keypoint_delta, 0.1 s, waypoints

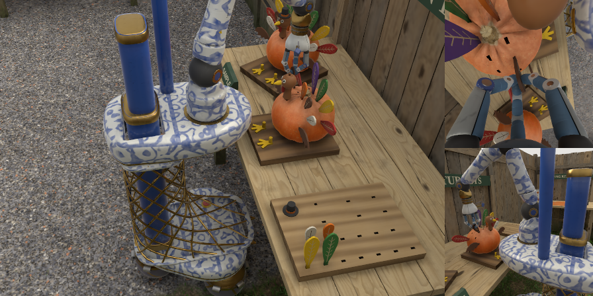R 269 983 1485, -3 99 -12, -78 5 62, 1, tips 0 -8 144, 9 7 145, -7 0 143. Base. Camera 1230, 0 68 73, 100 0 0

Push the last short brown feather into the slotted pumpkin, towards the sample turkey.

R500502500496500503504500497t500508496i487491492m511496494 B500500500
